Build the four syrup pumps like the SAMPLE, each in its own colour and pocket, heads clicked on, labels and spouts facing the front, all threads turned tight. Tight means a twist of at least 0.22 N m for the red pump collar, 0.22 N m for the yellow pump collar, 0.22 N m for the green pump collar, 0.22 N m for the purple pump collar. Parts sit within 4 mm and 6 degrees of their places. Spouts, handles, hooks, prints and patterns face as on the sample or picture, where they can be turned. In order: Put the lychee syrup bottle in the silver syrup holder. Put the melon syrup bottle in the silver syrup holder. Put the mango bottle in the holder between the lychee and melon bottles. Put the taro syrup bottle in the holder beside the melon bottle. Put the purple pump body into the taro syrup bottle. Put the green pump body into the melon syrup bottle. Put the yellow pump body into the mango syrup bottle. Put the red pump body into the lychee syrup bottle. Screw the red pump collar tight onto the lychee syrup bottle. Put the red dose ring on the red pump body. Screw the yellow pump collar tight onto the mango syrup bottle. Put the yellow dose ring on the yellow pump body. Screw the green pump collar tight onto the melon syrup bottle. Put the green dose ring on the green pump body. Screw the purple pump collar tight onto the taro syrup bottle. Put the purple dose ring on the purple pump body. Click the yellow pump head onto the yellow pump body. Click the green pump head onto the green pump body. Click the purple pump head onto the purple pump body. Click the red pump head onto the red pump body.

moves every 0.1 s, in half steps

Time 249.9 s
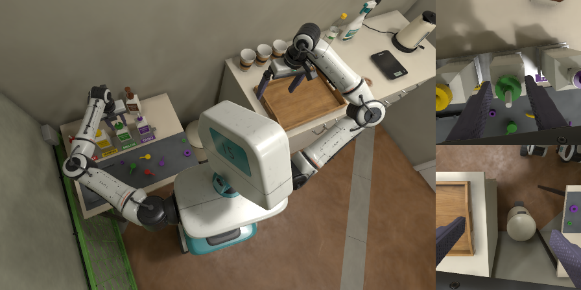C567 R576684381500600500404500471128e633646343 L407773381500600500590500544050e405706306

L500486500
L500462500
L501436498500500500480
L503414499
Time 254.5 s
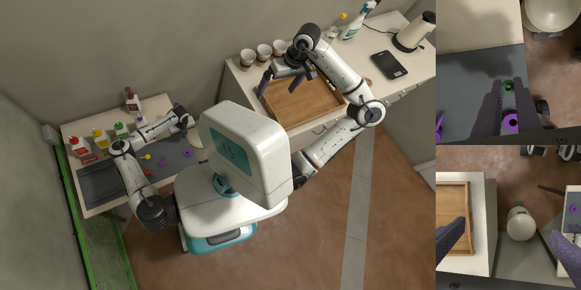C567 R576684381500600500404500471128e633646343 L483798382500600500590500544017e432723328

L434428499e452460482
L423430499e449462476
L416434499e450462471
L413438500
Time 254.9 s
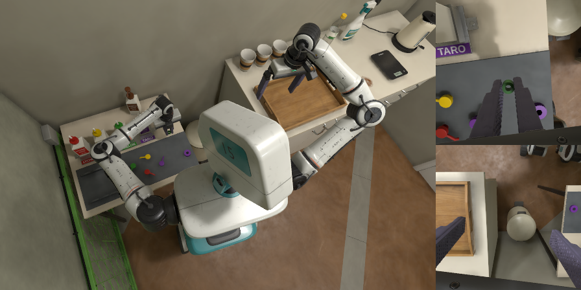C567 R576684381500600500404500471128e634646343 L465782381500600500590500544017e420714323

L410440501
L410442501
L408444500
L408446500
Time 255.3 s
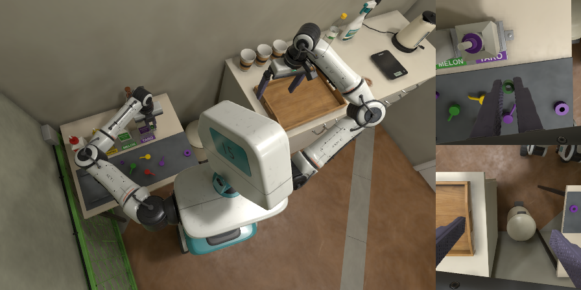C567 R576684381500600500404500471128e633646343 L445769381500600500590500544017e412707315

L407446501
L406448500
L406450500
L406450500e486470482
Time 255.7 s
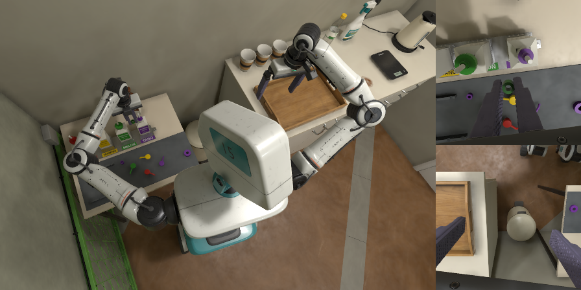C567 R576684381500600500404500471128e633646343 L424758381501600500590499544017e407702310

L410456501e490470486
L417462500
L441476501
L464488501
